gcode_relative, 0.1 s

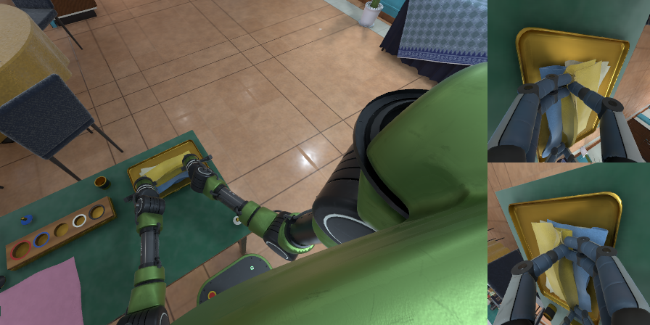R 616 -89 41, 47 0 -88, -88 0 -47, 0, tips 0 -9 141, 12 2 144, -12 0 145. L 616 102 40, 47 0 -88, 88 0 47, 0, tips 0 8 143, 12 -5 144, -12 -5 145. Base. Head -32 60. Camera 90 -35 902, 42 -27 -87, -53 -85 0

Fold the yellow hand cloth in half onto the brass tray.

T1 M100 (thumb) 0.0 -9.5 4.0
T1 M100 (index) 0.0 11.0 4.0
T1 M100 (middle) 0.0 12.0 4.0
T2 M100 (thumb) 0.0 10.9 5.0
T2 M100 (index) 0.0 -9.9 3.6
T2 M100 (middle) 0.0 -11.0 4.0
